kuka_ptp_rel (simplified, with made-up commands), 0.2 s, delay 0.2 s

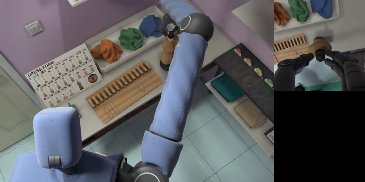R joints 111 13 -147 63 -48 39 -152, 1012 -236 353, 1 -1 -100, 46 -89 1, 34, tips 0 -29 176, 15 27 178, -15 28 178. Torso joints 913. Base. Camera -58 -271 1668, 44 12 -89, 16 -99 -5

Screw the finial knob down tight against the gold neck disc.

PTP_REL {A1 -1.00, A2 0.74, A3 2.84, A4 -0.96, A5 -3.19, A6 -1.46, A7 9.59}
GRIP(26.8)
SET_thumb({thumb_x 0.0, thumb_y -1.8, thumb_z -0.5})
SET_index({index_x 0.0, index_y 2.7, index_z -0.4})
SET_middle({middle_x 0.0, middle_y 3.1, middle_z -0.4})
